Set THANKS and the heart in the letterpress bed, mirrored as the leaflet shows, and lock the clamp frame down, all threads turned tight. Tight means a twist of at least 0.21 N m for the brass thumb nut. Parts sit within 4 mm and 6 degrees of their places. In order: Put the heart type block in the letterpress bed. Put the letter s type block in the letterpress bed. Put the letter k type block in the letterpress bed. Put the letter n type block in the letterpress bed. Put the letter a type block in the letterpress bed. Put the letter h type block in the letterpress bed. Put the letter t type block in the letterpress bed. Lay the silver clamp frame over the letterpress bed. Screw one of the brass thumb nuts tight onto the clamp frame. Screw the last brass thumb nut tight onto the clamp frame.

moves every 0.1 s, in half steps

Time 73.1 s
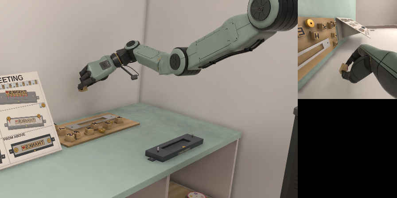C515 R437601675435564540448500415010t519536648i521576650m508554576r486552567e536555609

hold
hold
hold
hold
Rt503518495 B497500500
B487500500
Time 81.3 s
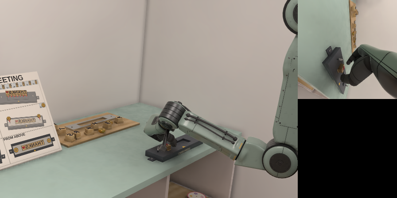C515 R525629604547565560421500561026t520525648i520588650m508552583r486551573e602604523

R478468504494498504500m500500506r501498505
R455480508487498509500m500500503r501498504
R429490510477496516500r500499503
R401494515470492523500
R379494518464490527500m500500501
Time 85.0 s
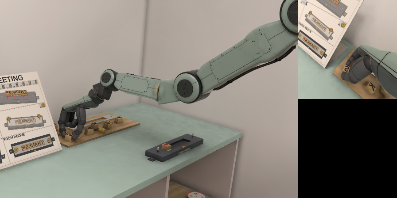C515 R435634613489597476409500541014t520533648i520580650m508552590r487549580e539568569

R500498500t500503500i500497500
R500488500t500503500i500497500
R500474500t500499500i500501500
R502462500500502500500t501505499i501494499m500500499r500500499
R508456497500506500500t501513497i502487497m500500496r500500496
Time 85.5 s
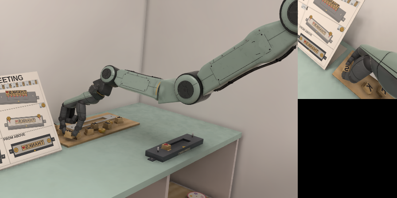C515 R435629613489596476409500542011t519535648i521579650m508552590r487549580e540569568

R519464490500512500500t502518495i503482495
R533476481500520500500m500500496r500500496
R544486474500528498500t502518495i503482495m500500496r500500497
R554496471500534498500m500500496r500500497
R559502467498538498500m500500496r500500497
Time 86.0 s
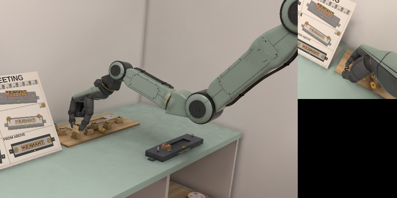C515 R444622608484597480420499560009t520536648i522577650m508552583r487549574e551583558

R565502464498542498500i502483494m500500496r500501497
R575502459500550498500
R582502453500556498500m500500496r500501497
R590502448500560498500
R596502446500564498500i502483495m500501498r500501497
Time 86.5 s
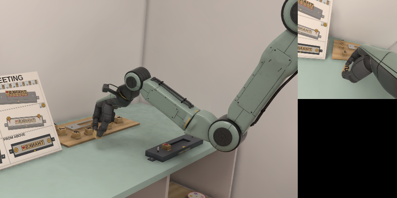C515 R465622596476596489458500591009t520536648i522576650m508552577r487550569e568597540

R598504445500566498500
R598508445500564498500
R584516453500556496500
R561528465498542496500
R536536479498526496500
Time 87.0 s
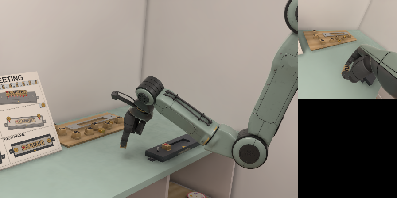C515 R489625584473596503511500599009t519537648i521577650m508553576r487551568e582602529

R515540491500512496500
R504534496500504498500
R502522498
R502510500
R500504500
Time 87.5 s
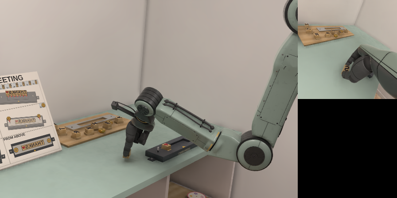C515 R491632583474596505517500599009t519537648i521577650m508553576r487551568e584603528

R500502500
hold
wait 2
R500504500
R500508500
R500512500
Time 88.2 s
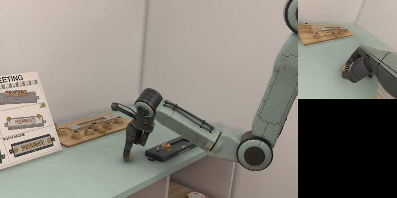C515 R491633583474597504517500599009t519537648i521577650m508553576r487551568e584603528

R500514500
R498512500
R498508500
hold
hold
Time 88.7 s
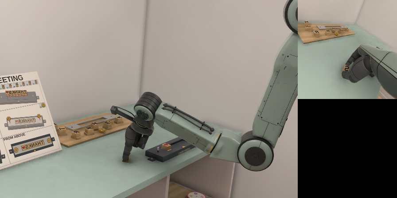C515 R491636583474597504517500599009t519537648i521577650m508553576r487551568e585603527

Rt502514496i502487496m500501499r500501500
R500500500500498498500t501505499i501495499m500501500
Rt500499500i500501500m500499500r500499500
R500500500500502500500m500499501r500499500
Rt500499500i500501500
hold
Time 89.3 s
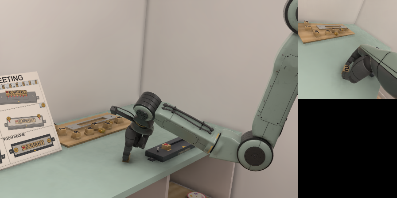C515 R491636583475597504517500599012t519535649i521579650m508553577r487550568e585603527

R500494500t500497500i499502500
R500484500t500492500i499507500m500500504r500499503
R500468500t500490500i499509500m500500507r500499506
R500458500t500493500i499506500m500499508r500498509
R500456500500498500500m500500507r500499507
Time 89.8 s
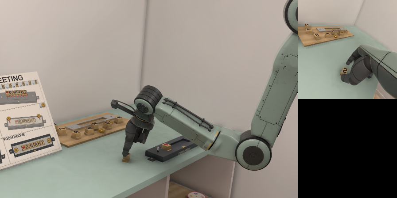C515 R491630583475597505517500599025t519525649i520587650m508552583r487549574e583602528

R498460500500494498500m500500506r500500505
R498474500499486494500m500500503r500500503
R498488502499480492500m499500502
R498498502499470490500
R498500502499458486500r500500501
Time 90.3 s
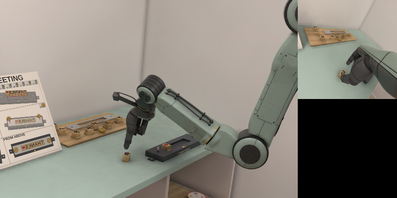C515 R490624583480598500501500600026t519525649i520587650m508552589r487548579e582602529

R498500502502446482500
R498498500504438480500
R496498498506434481500
R496500500510432481500
R498502498514432481500m500500501
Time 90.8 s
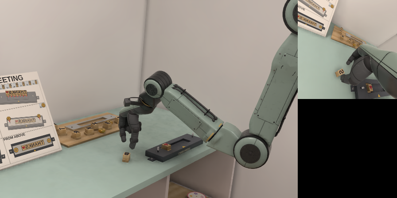C515 R490624583500600500445500583026t519524649i520587650m508552589r487548580e583602530

R500500496515432485500
R500500496517430487500
R502500496519432488500
R502500496519434490500
R502502496522434494500
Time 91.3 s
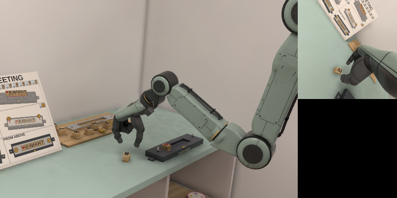C515 R491624582507598520405500532026t519524649i520588650m508552590r487548580e587603531

R504502498522434496500
R506502497520436498500
R506502497520436502500
R506502497520438504500
R506500499521438506500
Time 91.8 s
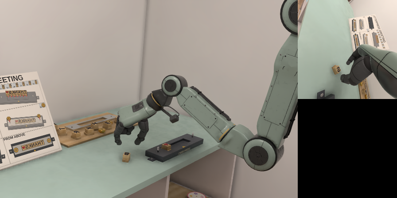C515 R491624582491592538403500477026t519524649i520588650m508552590r487548580e592604530

R508502499519438508500
R508504501517440511500
R508504503515440513500
R506504503513438513500
R506502505513438515500
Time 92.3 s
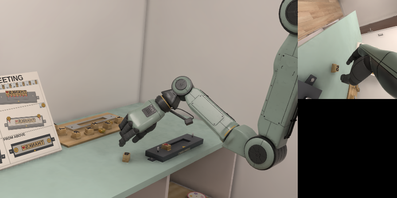C515 R491624582454581537436500423026t519524649i520588650m508552590r487548580e593604532

R506502505509442515500
R504504506507448515500
R503504506505456512500
R503502506503468508500
R502506504501478506500
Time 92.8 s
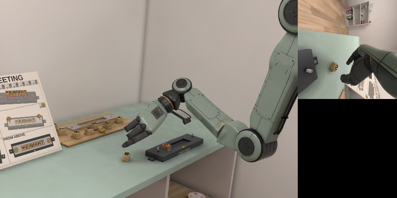C515 R492624583431571516477500403026t519524649i520588650m508552590r487548580e588602540

R502514502500486504500
R500520500
R500524500
R500520500
R500512500
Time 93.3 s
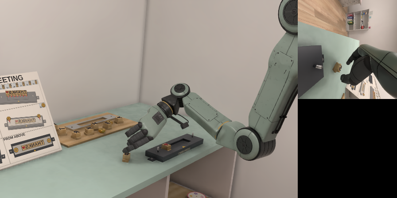C515 R492629583429569512483500401026t519524649i520588650m508552590r487548580e587602541

hold
hold
R500500500
R500502500500498500500
hold
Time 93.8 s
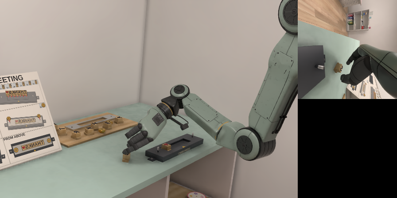C515 R492630583429569512484500401026t519524649i520588650m508552590r487548580e587602541

hold
R500502500t500501500i500498500
R500508500t500505500i500495500
R500516500502498500500i500495500
R502522500t500505500i500494500
R502522500t500504500i500494500
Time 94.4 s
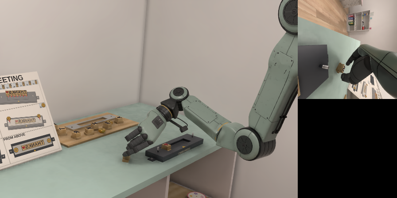C515 R492633583429569511485500401019t519529649i520583650m508552590r487548580e588602541

R500520500t500504500i501494500
R500512500t500504500i501494500
R500506500t500504500i501494500
Rt500504500i500494500
R500500500t501506499i501493498m500500499r500500499
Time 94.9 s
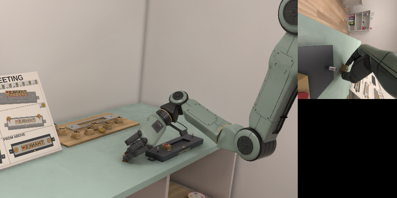C515 R492636583429569511485500401012t519533649i521576651m508552590r487548580e588602541

Rt501513496i502487495m500500496r500500496
R500496500t502519494i503482493
R500482500m500500496r500500496
R500466500t502519494i503482494m500500496r500500497
R500456500t502519495r500500497
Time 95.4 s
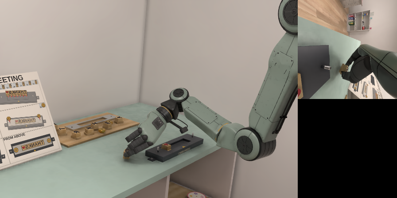C515 R492632583429569512484501401010t519534648i521575650m508552585r487548575e588602541

R500450504500504500500m500500496r500500497
R501456512500516502500m500500496r500501497
R504468520500528502500
R508482527500544500500m500500496r500501497
R513494535498560500500
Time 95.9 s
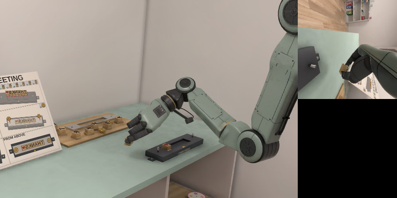C515 R493623588433569527464501407010t519535648i522575650m508552579r487549570e591603538

R520500542500574502500
R526500546502582502500m500501498r500501498
R527500538502576502500
R527500530502566502500
R524500528502560500500m500501500r500501500
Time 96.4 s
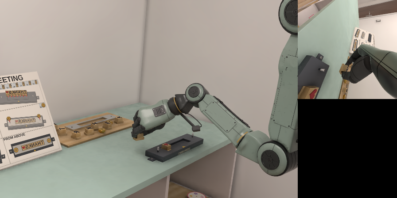C515 R501623600465570563413500451010t519535648i522575650m508553576r487551568e602604523

R528500522502556500500
R531500515502552502500
R533500513502550502500
R535500515502550500500
R537500515502552500500
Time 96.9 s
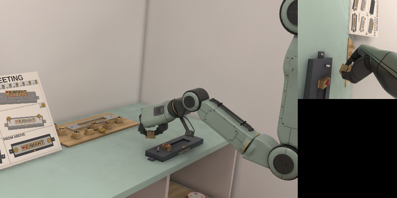C515 R511622606499569572400500499011t519535648i522575650m508554576r487551568e607604519

R539500513500554500500
R541500513500554500500
R545500514502556498500
R549502512502556498500
R541510509502546498500t503519494
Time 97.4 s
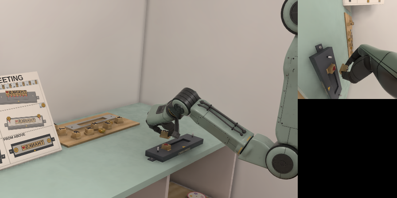C515 R525622609534569563412499548011t519535648i522575650m508554576r487551568e605604521

R528518504500530498500
R516524501500516498500
R508526499
R502522500500502498500
R500512500
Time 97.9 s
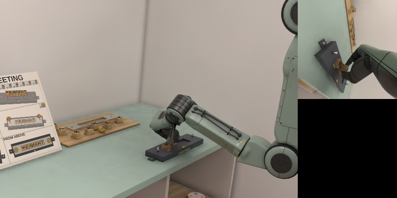C515 R529628610544569558421500561010t520535648i522575650m508554576r487551568e604604522

R500506500
hold
R500502500
hold
hold
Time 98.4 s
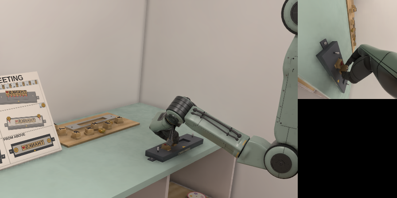C515 R529629610544569557421500561010t520535648i522575650m508554576r487551568e604604522

hold
R498498498500500502500
R498500498
R496504496
R496508496498500500500
R498514498
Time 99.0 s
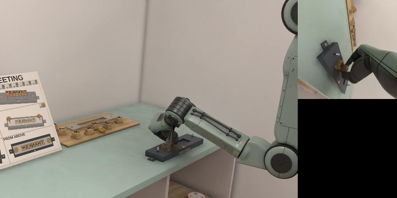C515 R528630609543570557421499561010t520535648i522575650m508554576r487551568e604604522

R500518500
R500516500
R500512500
R498508498
R498504496t504519495
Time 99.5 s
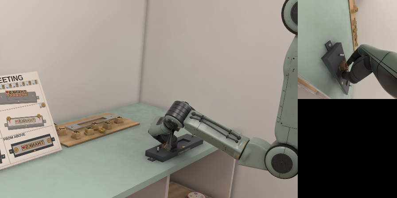C515 R528633609543570557421499561011t520535648i521575650m508554576r487551568e605604522

R498504496
R498504496
R498504496
hold
hold
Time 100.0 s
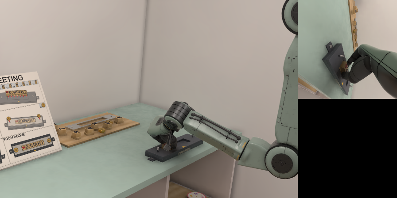C515 R528633608543570557421499561011t520535648i521575650m508554576r487551568e605604522

hold
Rt502510498i501491498
R500502500t500501500i500499500
Rt500499500i500501500
R500502502
Rt500499500i500501500
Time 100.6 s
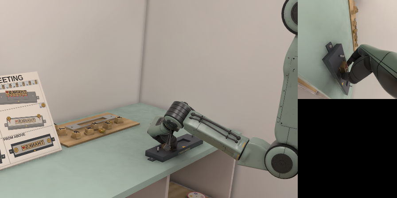C515 R528633608543570557421499561014t520532649i521576650m508554576r487551568e605604522

hold
R502496500t501496500i500506500m500500501r500500501
R502486500t501492500i499512500m500501504r500498505
R500472502t500492500i499511500m500498508r500499506
R496462502t499496500i499506500m500500507r500499506
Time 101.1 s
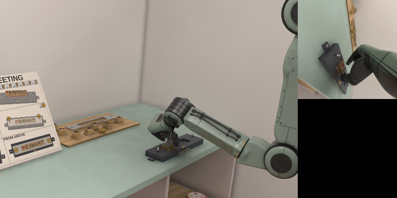C515 R528630608543570557421499561026t520525649i520586650m508554580r487550572e604604522

R486464503500494500500m500500507r500499506
R471472509502486498500m500499506r500499505
R445486517502474498500m500500503r500499504
R420496525502460500500m500500502
R398500533502448500500m500500502
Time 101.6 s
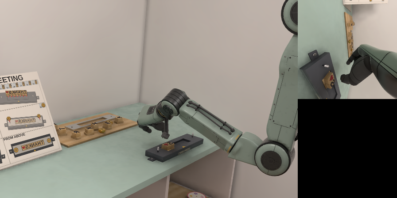C515 R513624613529569567408500540027t519524649i520588650m508553588r487549579e598604525

R385500538504440500500
R385498536504440502500
R391498535502444502500
R397500535502446502500
R403500534502448504500
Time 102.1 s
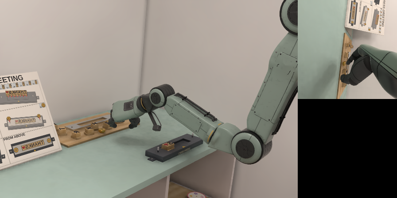C515 R481624623492566574401501488027t519524649i520588650m508552590r487549579e584602536

R405500536502448504500
R407498534502450504500
R409498534500452504500
R418502531500458502500
R436504524500466502500
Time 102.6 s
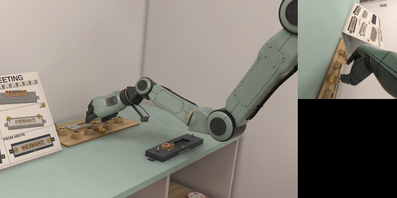C515 R455624632461564566414500448027t519524649i520588650m508552590r487549579e567593554

R457506514500476502500
R479510508500486502500
R494514503
R500512500
R500508500
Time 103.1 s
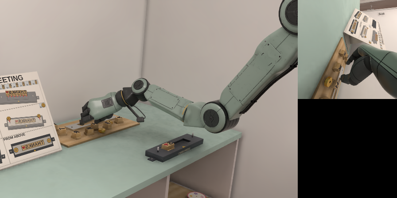C515 R451627633454564562419499441027t519524649i520588650m508552590r487549579e562588560

hold
hold
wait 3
R500506498t500503500i500497500
R500510498t500505500i500495500
R500518498500500498500t500505500i500495500
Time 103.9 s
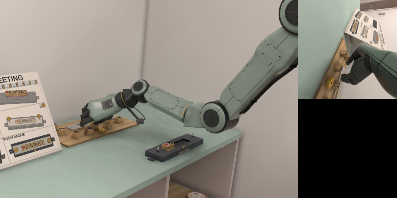C515 R450629633455564562419500441022t519528649i520585650m508552590r487549579e562588560

R500524500t500505500i500495500
R500526500t500504500i500495500
R500524500t500504500i501495500
R500514500t500504500i501495500
R500506500t500504500i501495500
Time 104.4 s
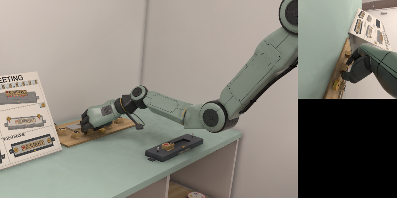C515 R450634633455564562419500441013t520533649i521578650m508553590r487549579e562588560

Rt500505500i500495500
Rt500503499i500496499
Rt501510497i501489497m500500497r500500497
R500496500t502517494i503483494m500499496r500500496
R500484500t502519494i503482494
R500472500t502519495i503481494m500500496r500500497
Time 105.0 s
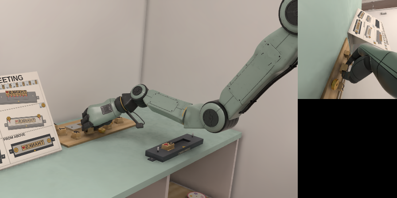C515 R450632633455564562419500441009t520535648i521575650m508552586r487549576e562588560

R504460500m500500496r500500497
R508454497498502500500m500500496r500500497
R524462494498512500500m500500496r500501497
R543476488500522500500m500500496r500501497
R567488480502532500500
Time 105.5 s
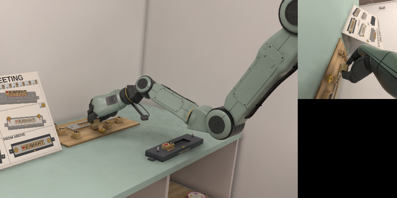C515 R458623632462565566413500451009t520536648i521576650m508552579r487550571e566592556

R584496475500540500500m500500497r500501497
R596500472500546500500
R600500473502550500500m500501498r500501498
R604500473502552498500
R606500473502552498500
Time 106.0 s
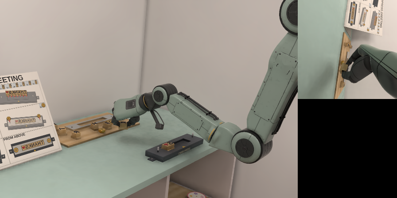C515 R487623624495565576400500493010t520536648i521576650m508553577r487551568e584602537

R606500475502552500500
R612500474502554498500
R620500472500558498500
R618500474500558498500
R610500476502556498500
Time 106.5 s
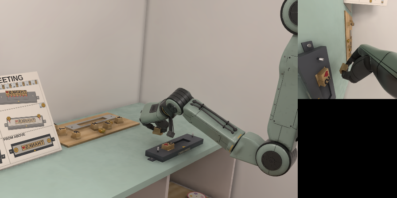C515 R520622617532565569410499543010t520536648i521576650m508553576r487551568e600604525

R587506481502544498500
R561516487500532496500
R536524493500520496500
R514528497
R504524498
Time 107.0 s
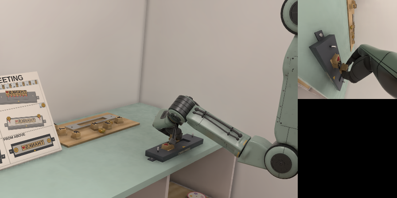C515 R533628614546565561421500561010t520536648i521576650m508553576r487551568e605604521

R502516500500502498500
R500510500
hold
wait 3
R498500498
hold
